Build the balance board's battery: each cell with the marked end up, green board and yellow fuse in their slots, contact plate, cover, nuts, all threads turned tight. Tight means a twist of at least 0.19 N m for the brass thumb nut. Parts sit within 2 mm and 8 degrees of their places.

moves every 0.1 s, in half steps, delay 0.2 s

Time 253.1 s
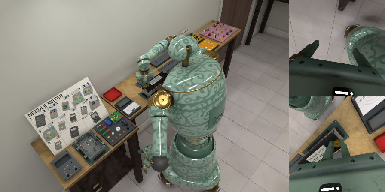C545 R485771545500600500402500481022e532722599 L488872443500600500570500571110e503765395

R501500493500618503500
R501500493500608503500e498540493
R499500494499568502500
hold
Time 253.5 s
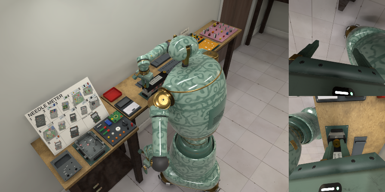C545 R485771545501600501423500564022e531728598 L488872443500600500570500571110e503765395

R499500494499502502500
hold
R499500494499490502510
R499500494499450502509
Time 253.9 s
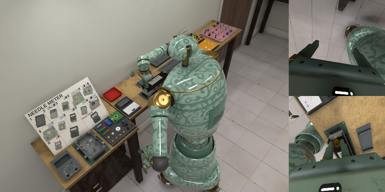C545 R485771545501600501446500584022e531732598 L488872443500600500570500571110e503765395

R498500496497406500500
R499498502498386499500
R499498502498382499500
R500498500498382499500
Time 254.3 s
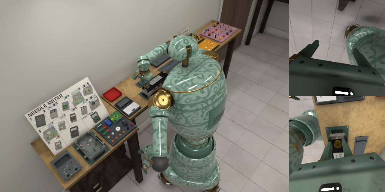C545 R485771544500600500414500550031e531729598 L488872443500600500570500571110e503765395

R500500500498382499500
R500500500498382499500e502476501
R500498500498384499500
R500498500500382500500
